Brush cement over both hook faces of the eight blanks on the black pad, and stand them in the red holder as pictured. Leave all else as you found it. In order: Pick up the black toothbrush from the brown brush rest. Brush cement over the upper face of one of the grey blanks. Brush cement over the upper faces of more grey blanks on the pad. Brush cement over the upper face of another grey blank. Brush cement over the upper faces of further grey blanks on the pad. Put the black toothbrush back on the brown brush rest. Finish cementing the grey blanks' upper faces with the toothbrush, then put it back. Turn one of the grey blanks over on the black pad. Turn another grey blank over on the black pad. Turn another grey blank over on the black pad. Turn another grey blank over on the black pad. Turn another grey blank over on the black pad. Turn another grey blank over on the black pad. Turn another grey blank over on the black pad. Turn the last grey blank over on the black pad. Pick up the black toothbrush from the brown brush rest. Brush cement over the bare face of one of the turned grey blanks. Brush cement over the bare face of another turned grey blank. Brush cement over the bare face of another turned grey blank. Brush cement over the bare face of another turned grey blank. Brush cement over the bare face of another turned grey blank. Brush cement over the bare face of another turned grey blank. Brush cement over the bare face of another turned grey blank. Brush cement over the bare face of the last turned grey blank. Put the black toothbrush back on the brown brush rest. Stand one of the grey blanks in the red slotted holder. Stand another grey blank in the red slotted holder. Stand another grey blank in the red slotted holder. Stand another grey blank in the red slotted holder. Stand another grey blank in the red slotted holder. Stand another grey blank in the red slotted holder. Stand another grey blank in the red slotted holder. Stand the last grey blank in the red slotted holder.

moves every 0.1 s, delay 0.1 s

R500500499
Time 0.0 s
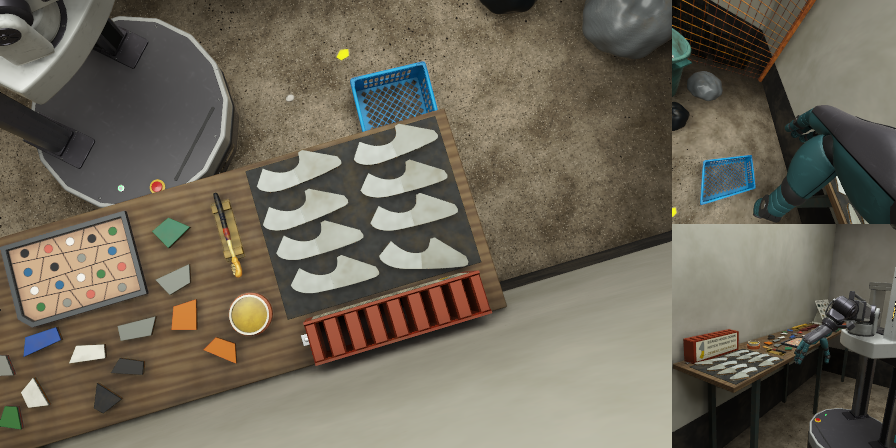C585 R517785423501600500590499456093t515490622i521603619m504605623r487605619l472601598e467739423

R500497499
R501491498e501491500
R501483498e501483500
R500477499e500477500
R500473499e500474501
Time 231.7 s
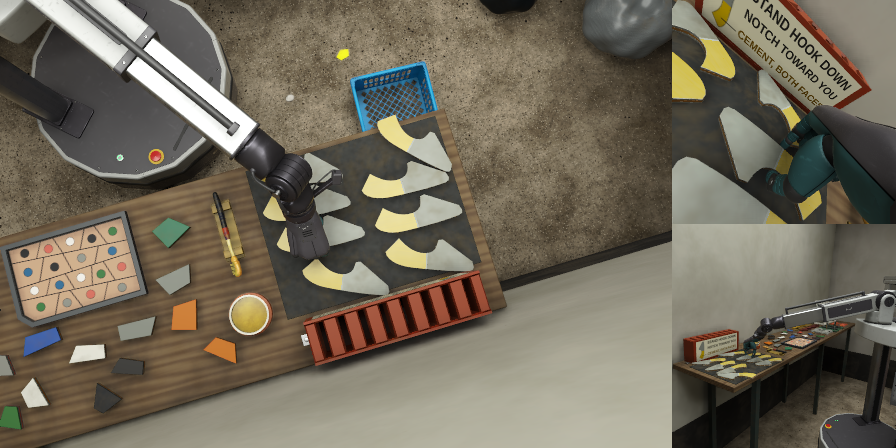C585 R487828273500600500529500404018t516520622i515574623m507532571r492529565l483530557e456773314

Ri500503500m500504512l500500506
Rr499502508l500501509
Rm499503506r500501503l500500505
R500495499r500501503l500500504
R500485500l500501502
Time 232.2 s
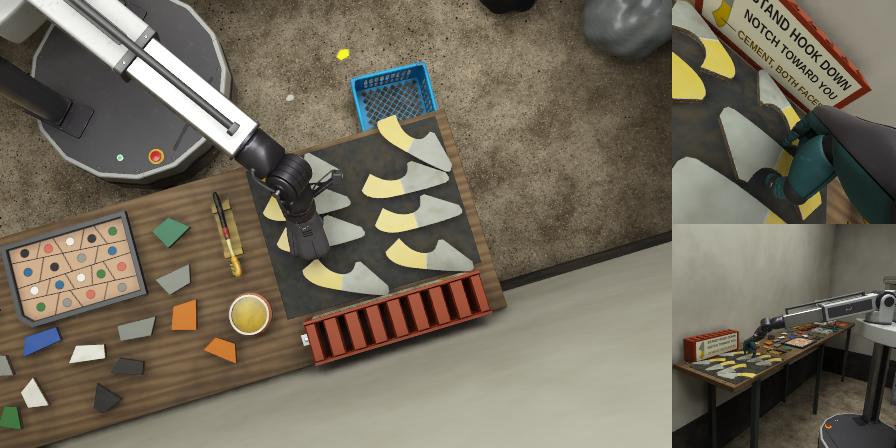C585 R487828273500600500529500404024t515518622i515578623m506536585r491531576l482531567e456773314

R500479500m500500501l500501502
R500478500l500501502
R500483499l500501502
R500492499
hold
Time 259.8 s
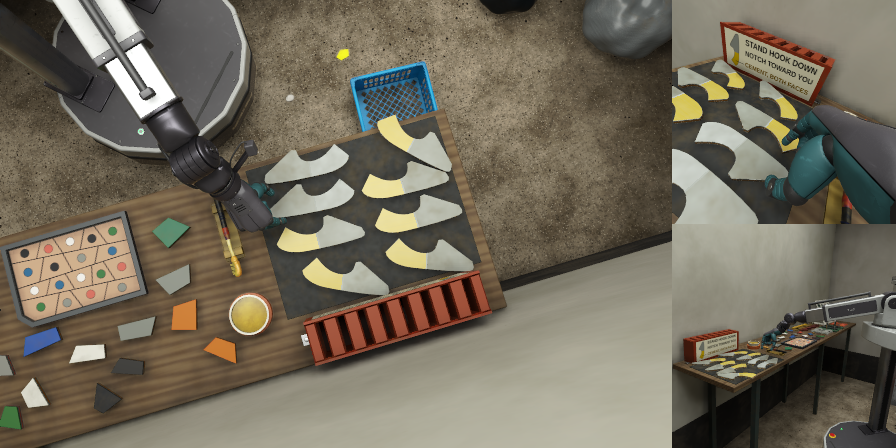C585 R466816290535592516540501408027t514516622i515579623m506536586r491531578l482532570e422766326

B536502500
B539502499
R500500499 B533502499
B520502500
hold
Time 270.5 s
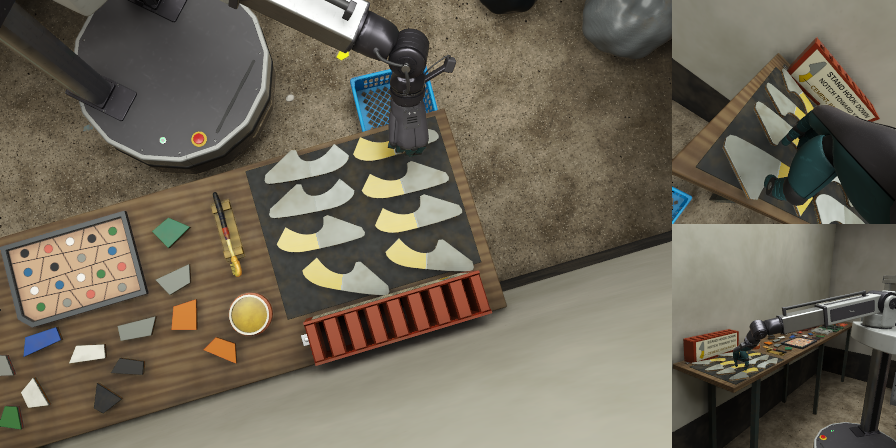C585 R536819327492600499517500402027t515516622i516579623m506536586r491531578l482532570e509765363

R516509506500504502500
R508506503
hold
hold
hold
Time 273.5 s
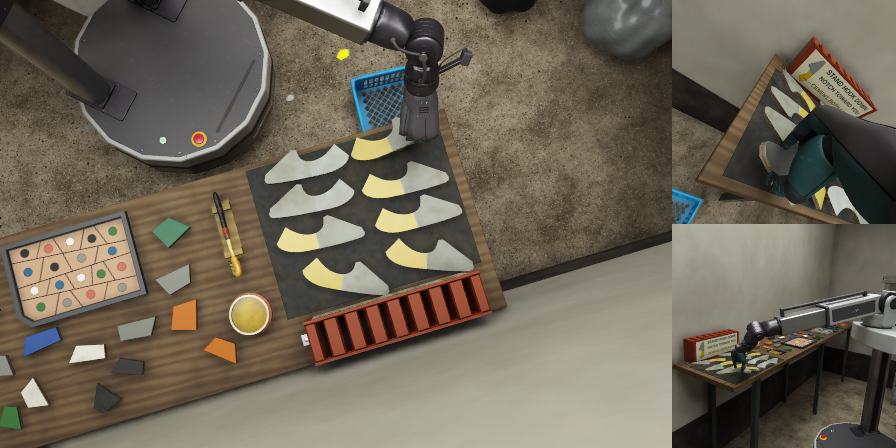C585 R540816331498600499510500401017t515519622i515569623m507533577r492529570l483530560e513764366

R492450503502499485500t501512497i501489498m500500496r500500496l500501499
R498454502503498484500t501514497i502488498l501500499
R501464502504497482500t501515497i502486498m500500497r500500497l501500499
R501479500504496482500t501516496i502485497m500500497r500500497
R500489499504496482500i502484497r500500497
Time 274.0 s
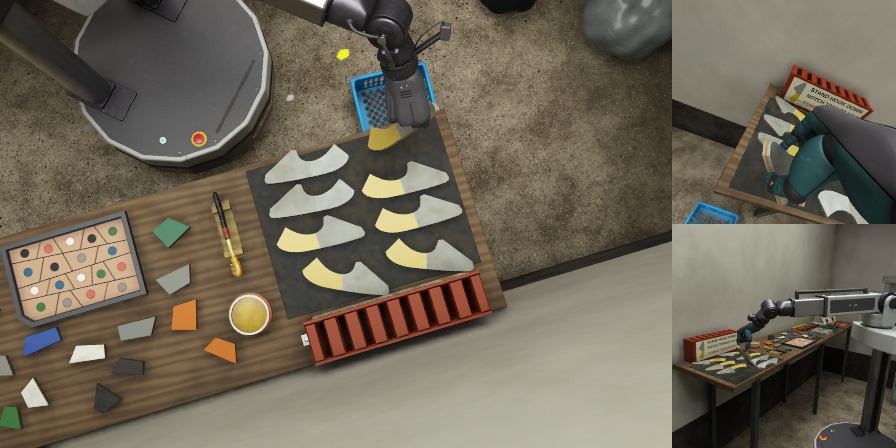C585 R539792333532595506515501401016t515519622i515569623m507532571r492528566l484531557e492744366

R499495499505495482500
R498498499505495483500t501515497
R498499499505495483500
R499499498505495483500
R499499499505495482500
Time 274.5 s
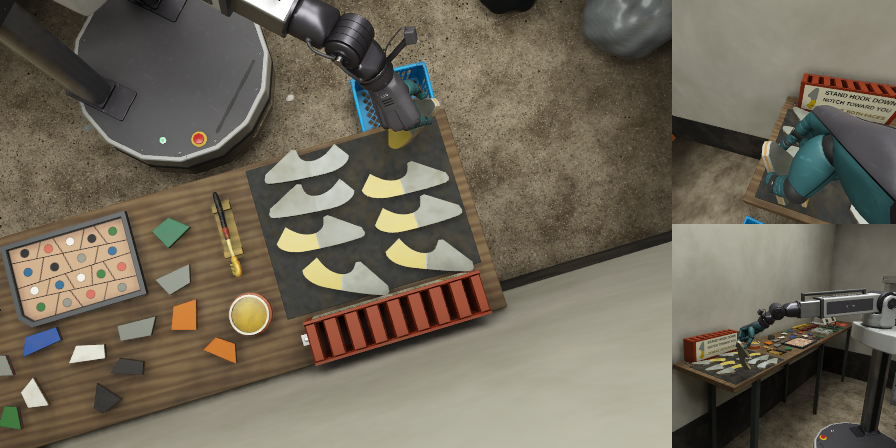C585 R539790333557581517524504403016t515519622i516569623m507533570r492528565l484531557e480748362

R498500499505495482500
R499499499505494483500
R499499498505494483500
R500499498505495483500
R500500499505495483500
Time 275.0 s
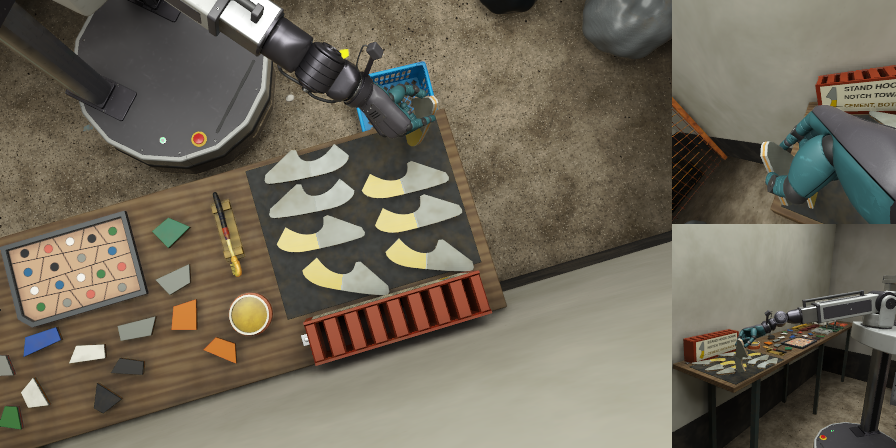C585 R539788333577556531535503406016t515519622i516569623m507533570r492528565l484531557e469757357

R500500499505495483500
R500498499505496485500
R500498499504497488500
R500499499502498491500
R501499499
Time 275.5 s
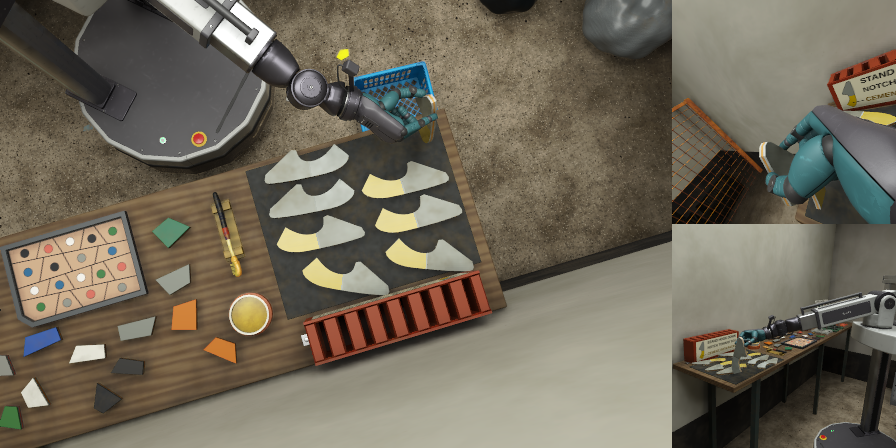C585 R539787333586532540542500409016t515519622i516569623m507533570r492528565l484531557e464767352

hold
hold
hold
hold
R501502501502499497500
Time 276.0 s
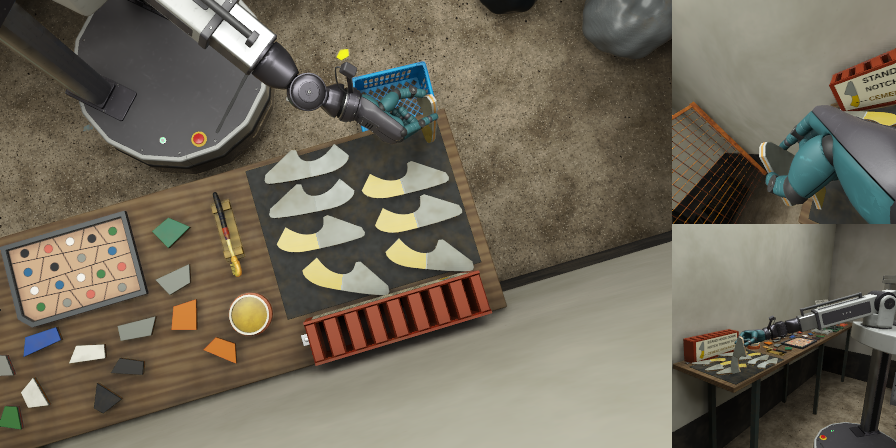C585 R539787333586530540543499410016t515519622i516569623m507533570r492528565l484531557e464769352

R501505502505499493500
R502509502507500489500t503516497r500501498
R502510502508500486500
R502512503509499486500
R501513502508499487500
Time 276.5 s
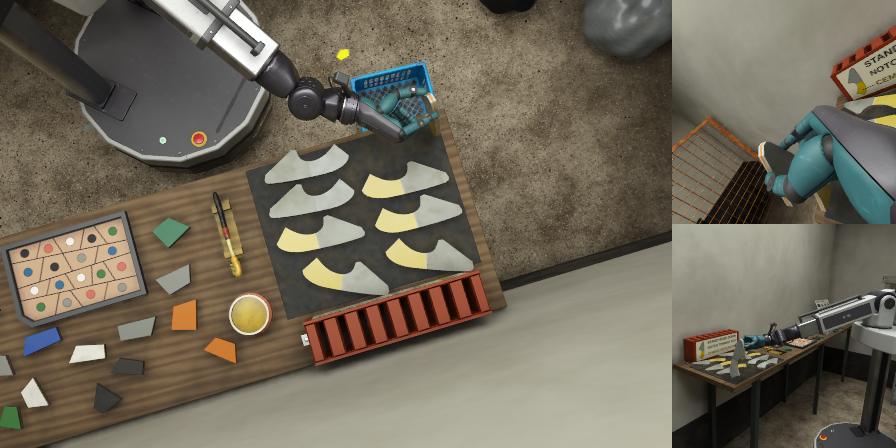C585 R540790335589510544544501410016t516520622i516569623m507533570r493529565l484531557e464778352

R492516496
R483517491501500500500
R479513489497500508500
R480510489493500514500
R482509490491500516500
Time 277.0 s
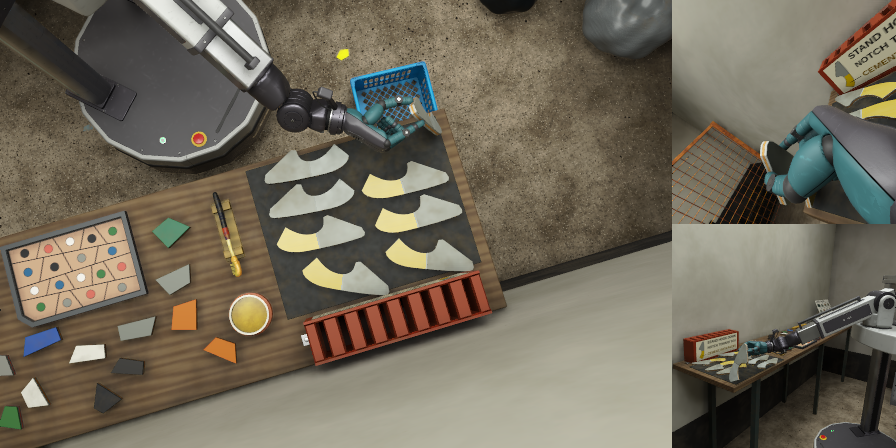C585 R532798331589511544544502410016t516519622i516569623m507533570r493529565l484531557e457786348

R484510490491499517500
R485511490492499517500
R486512491492500517500t500516496r499500498
R487513492491500516500
R488515493491500517500
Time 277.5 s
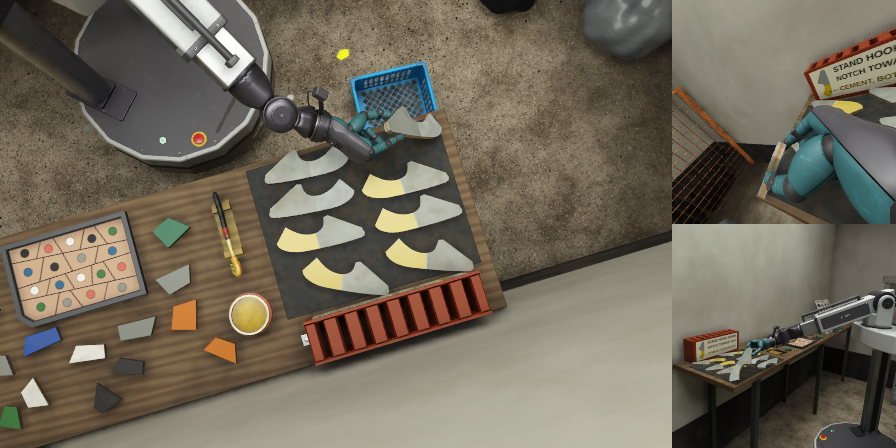C585 R523805326580544540544501410016t516520622i516569623m507533570r492529565l483531557e452778346

R489516494491500517500
R491517494491500517500
R492518495491500517500
R492519495491500517500
R493520496491500517500
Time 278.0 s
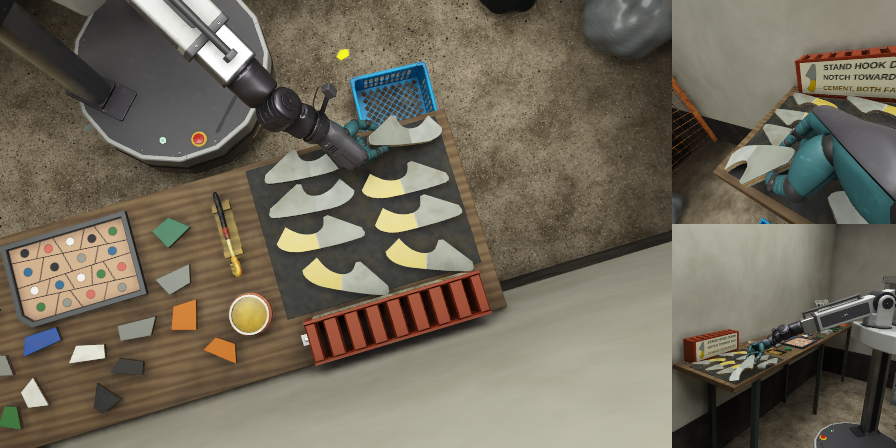C585 R517816323563572530544500410015t515520622i516568623m507533570r492529564l483531557e454774347

R495521497491500517500
R497521498491500517500
R498520498492500516500
R498516498493500513500
R499511498495500509500
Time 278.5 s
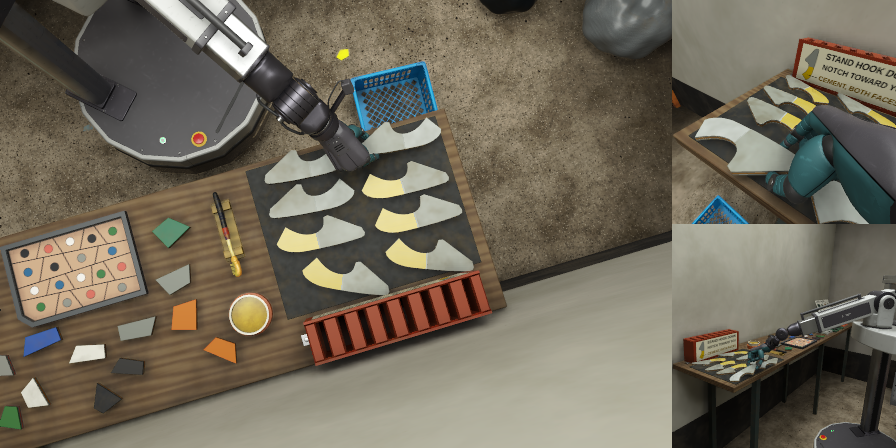C585 R515826322542589519544499410015t515520622i516568623m507533570r492529565l483531557e459775350

R500506499498500505500t501512498i501487498
Rt501508499i500492499
R500500499499500501500t501506499i500493499m500500502r500501499l500500502
Rt501508498i500495499m500500503r500501500l500500503
Rm500500504r500500501l501500504
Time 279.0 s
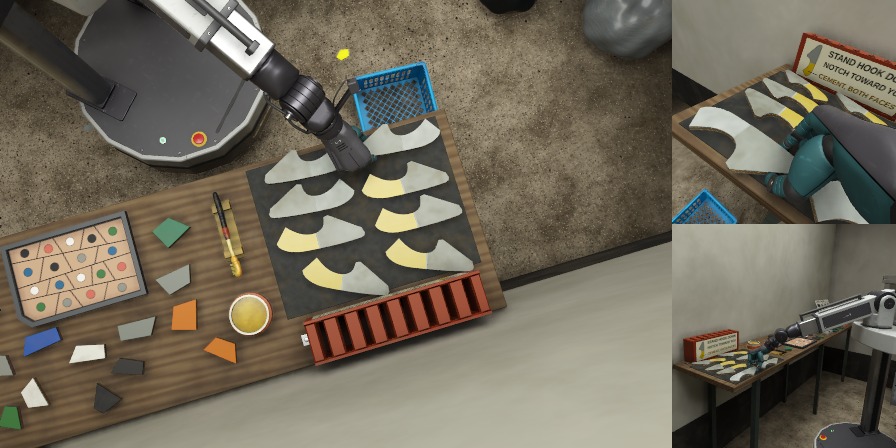C585 R514828322536592515544498410016t515519622i515567623m507532572r492529565l483531558e462776351

Rt500507499i500496500m500500502l501500502
R499501499t500502500i500498500m500500499r500500499l500500499
R498500499t500499500i501500500m500500498
R498500499i500501500m500500498
R498500499t500499500
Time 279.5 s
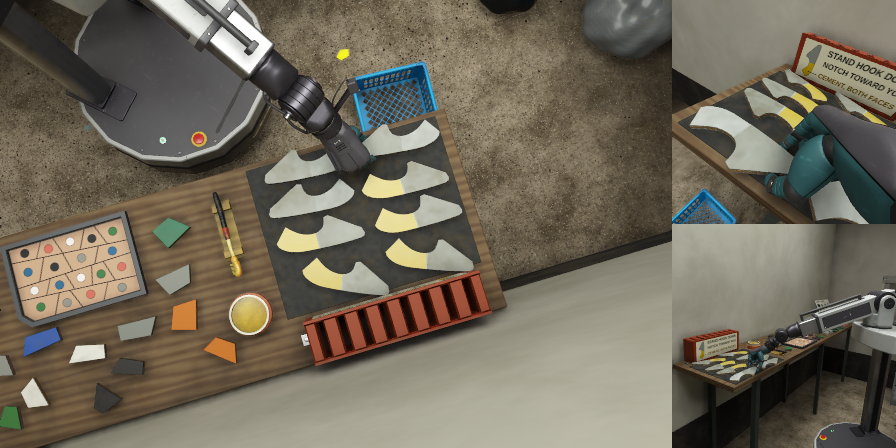C585 R514828321536592515544498410018t515517622i515568623m507532572r492529565l482531558e462776351

R498500499t500499500i499501500
R499498500t500497500i500503500
R501490500t500495500i500508500m500501503r500500503l500500503
R506480499500500501500i500510500m499501508r499501505l500501505
R515475496500503505500t500499500m499501505r499501506l500501508
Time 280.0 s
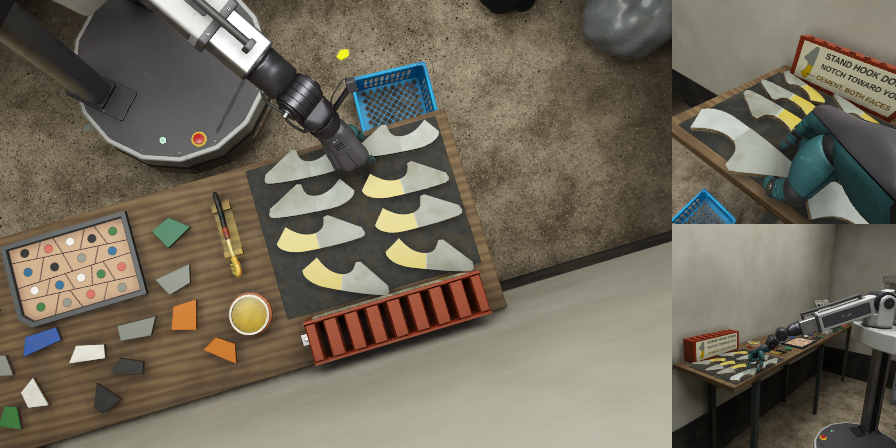C585 R513825321536592515544498410025t515514622i515574623m507533574r492529567l482531559e461774351

R523477493499507509500t500501500m500500507r499501505l500500504
R526487491497510512500t500503500m500501506l500500506
R527496490497511514500r500501503
R527499490497512514500m500501503r500501503l500501505
R527500490496512514500m500501503r500501503l500501502
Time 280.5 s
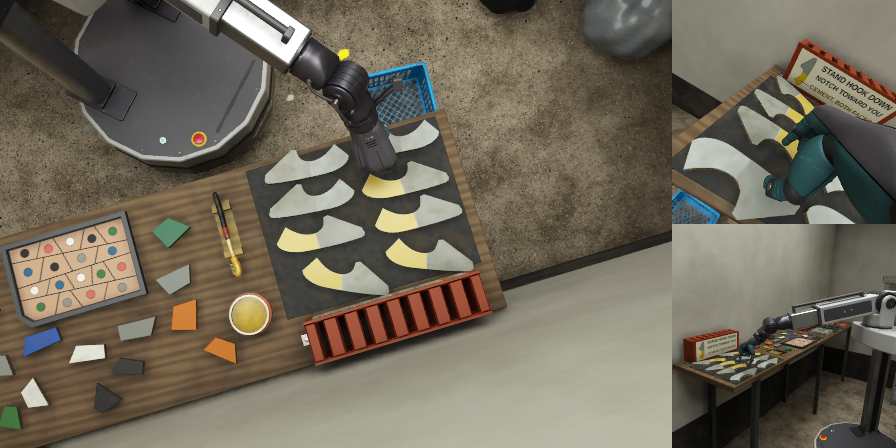C585 R525818317519598508529502404027t515515622i515579623m507534583r491531575l482531567e480764351

R527500490496511515500m500501502r500500502l500501502
R528501489497511515500m500501502l501501502
R532504488497511513500m500502501
R535508487497510512500
R531512488498506508500l500500501
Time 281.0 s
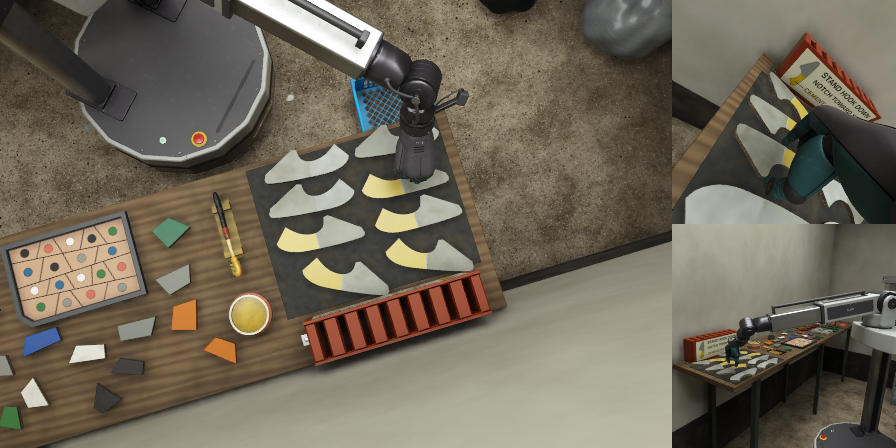C585 R540819311494600500507501400027t515516622i515579623m507536586r491532578l482532570e512764349

R522512490499502504500
R511507495
R503502498
hold
hold
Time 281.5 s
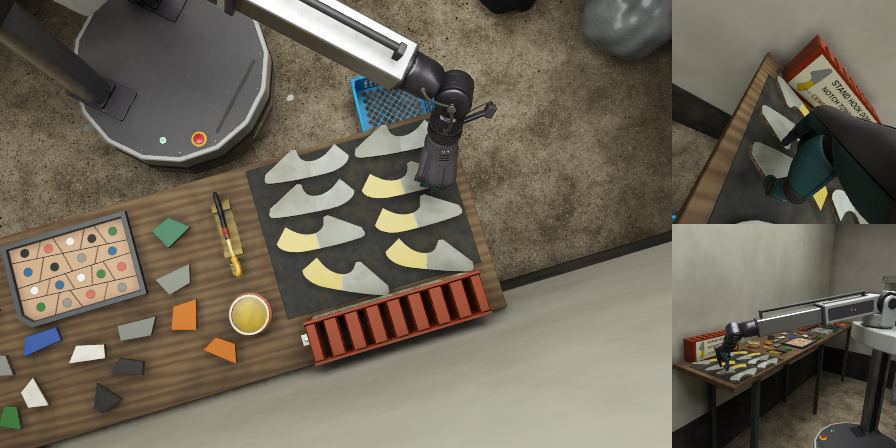C585 R548822308488599499503500400027t515516622i515579623m507537586r491532578l482532570e527768346

hold
hold
R502507500
R503513500500501499500
R502515500
R500514499500500500500
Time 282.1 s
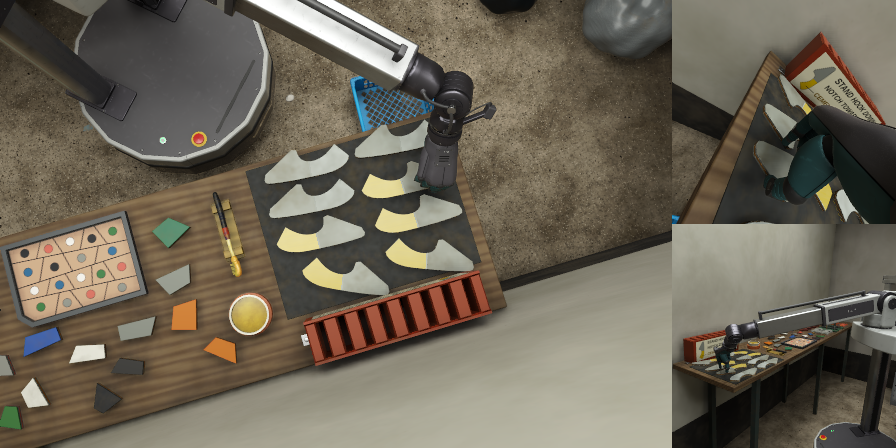C585 R549825308489599499503500400027t515516622i515579623m507537586r491532578l482532570e527771346

R499509499
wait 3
Ri500502500
R500502499t499503500
Rt499504500i500501500
Ri500499500
Ri500499500
